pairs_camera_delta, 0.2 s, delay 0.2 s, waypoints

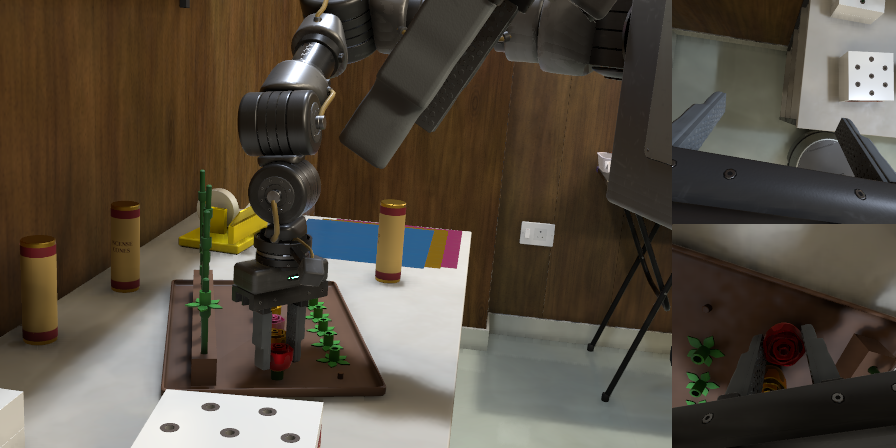R -72 161 1064, -6 97 24, -77 11 -63, 35. L 32 -49 384, -53 78 33, 26 -22 94, 110. Base. Camera 451, 6 -97 -24

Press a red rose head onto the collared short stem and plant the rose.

R: position x=-7 y=-62 z=-17 rotation rx=-0.6 ry=+7.5 rz=+2.0 grip=-9 | L: position x=+0 y=+0 z=+0 rotation rx=-0.1 ry=+0.0 rz=-0.5 | base forward=+0 left=+0 turn_left=+0.0
